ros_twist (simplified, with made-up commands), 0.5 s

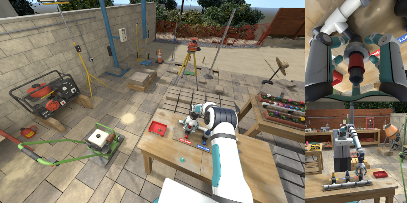R 696 135 86, 0 -1 -100, -100 4 0, 72, tips 0 -44 146, 42 -14 147, 26 35 147, -26 36 146, -41 -13 146. Base. Camera 20 220 981, 67 28 -69, 39 -92 0

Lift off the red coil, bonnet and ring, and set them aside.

twist: {linear: {x: -0.001, y: 0.000, z: 0.043}, angular: {x: 0.00, y: 0.00, z: -0.42}}
gripper: {position: 0.072}
thumb: {thumb_x: 0.000, thumb_y: 0.000, thumb_z: 0.000}
index: {index_x: 0.000, index_y: 0.000, index_z: 0.000}
middle: {middle_x: 0.000, middle_y: 0.000, middle_z: 0.000}
ring: {ring_x: 0.000, ring_y: 0.000, ring_z: 0.000}
little: {little_x: 0.001, little_y: 0.000, little_z: 0.002}
cmd_vel: {linear: {x: 0.000, y: 0.000}, angular: {z: 0.000}}
